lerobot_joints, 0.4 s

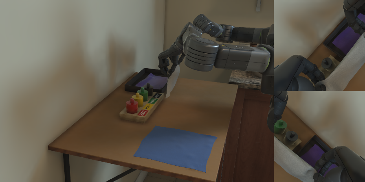R joints 83 30 -69 112 -125 92 -118, 481 -57 1061, 0 0 -100, 98 20 0, 0, tips 17 46 121, 24 60 125, 6 59 125, -10 43 56, -22 42 51. L joints 103 45 -93 118 66 -74 66, 471 121 1062, 0 0 -100, -98 20 0, 0, tips 16 -40 123, 23 -54 125, 6 -53 124, -10 -43 56, -22 -41 51. Torso joints 320. Base. Camera 33 1500 1531, 37 -86 -36, -92 -40 1
{"right_j1.pos": 83.1, "right_j2.pos": 29.9, "right_j3.pos": -69.4, "right_j4.pos": 111.6, "right_j5.pos": -124.9, "right_j6.pos": 92.2, "right_j7.pos": -117.5, "right_grip.pos": 0, "right_thumb_x.pos": 17.3, "right_thumb_y.pos": 45.6, "right_thumb_z.pos": 121.1, "right_index_x.pos": 24.1, "right_index_y.pos": 60.5, "right_index_z.pos": 125.2, "right_middle_x.pos": 5.8, "right_middle_y.pos": 59.0, "right_middle_z.pos": 124.7, "right_ring_x.pos": -10.1, "right_ring_y.pos": 43.3, "right_ring_z.pos": 55.9, "right_little_x.pos": -21.9, "right_little_y.pos": 41.9, "right_little_z.pos": 51.0, "left_j1.pos": 103.3, "left_j2.pos": 45.4, "left_j3.pos": -93.0, "left_j4.pos": 118.0, "left_j5.pos": 66.5, "left_j6.pos": -73.7, "left_j7.pos": 65.6, "left_grip.pos": 0, "left_thumb_x.pos": 15.6, "left_thumb_y.pos": -40.4, "left_thumb_z.pos": 122.7, "left_index_x.pos": 22.7, "left_index_y.pos": -53.9, "left_index_z.pos": 124.7, "left_middle_x.pos": 5.6, "left_middle_y.pos": -52.8, "left_middle_z.pos": 124.2, "left_ring_x.pos": -9.9, "left_ring_y.pos": -42.6, "left_ring_z.pos": 55.8, "left_little_x.pos": -21.8, "left_little_y.pos": -41.5, "left_little_z.pos": 50.7, "t1.pos": 320.3, "forward.pos": 0.0, "left.pos": 0.0, "turn_left.pos": 0.0}

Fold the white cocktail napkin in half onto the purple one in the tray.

{"right_j1.pos": 83.2, "right_j2.pos": 30.0, "right_j3.pos": -69.3, "right_j4.pos": 111.7, "right_j5.pos": -124.9, "right_j6.pos": 92.3, "right_j7.pos": -117.4, "right_grip.pos": 0, "right_thumb_x.pos": 17.3, "right_thumb_y.pos": 56.9, "right_thumb_z.pos": 116.1, "right_index_x.pos": 22.4, "right_index_y.pos": 50.5, "right_index_z.pos": 121.4, "right_middle_x.pos": 5.5, "right_middle_y.pos": 50.0, "right_middle_z.pos": 120.4, "right_ring_x.pos": -9.8, "right_ring_y.pos": 43.7, "right_ring_z.pos": 55.4, "right_little_x.pos": -21.2, "right_little_y.pos": 41.1, "right_little_z.pos": 51.8, "left_j1.pos": 103.2, "left_j2.pos": 45.4, "left_j3.pos": -92.9, "left_j4.pos": 118.1, "left_j5.pos": 66.6, "left_j6.pos": -73.6, "left_j7.pos": 65.7, "left_grip.pos": 0, "left_thumb_x.pos": 17.6, "left_thumb_y.pos": -56.5, "left_thumb_z.pos": 116.1, "left_index_x.pos": 21.1, "left_index_y.pos": -45.1, "left_index_z.pos": 120.9, "left_middle_x.pos": 5.5, "left_middle_y.pos": -44.8, "left_middle_z.pos": 120.0, "left_ring_x.pos": -10.0, "left_ring_y.pos": -42.9, "left_ring_z.pos": 55.5, "left_little_x.pos": -20.8, "left_little_y.pos": -41.4, "left_little_z.pos": 51.5, "t1.pos": 320.3, "forward.pos": 7.7, "left.pos": -7.5, "turn_left.pos": -0.1}
